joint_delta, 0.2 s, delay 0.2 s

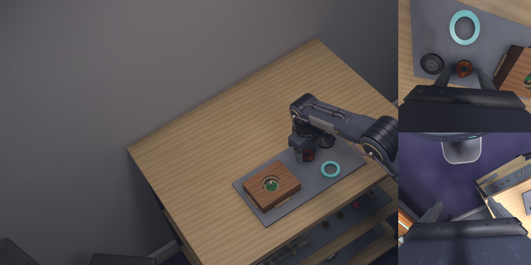R joints -24 27 25 90 -24 82 55, 377 9 252, 0 0 -100, 0 100 0, 110. L joints 25 48 -14 58 -7 64 4, 531 523 35, 0 0 -100, -57 82 0, 62. Torso joints 515. Camera -468 697 1563, 60 8 -80, -10 -98 -18

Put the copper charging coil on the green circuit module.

L502507500502501491500477
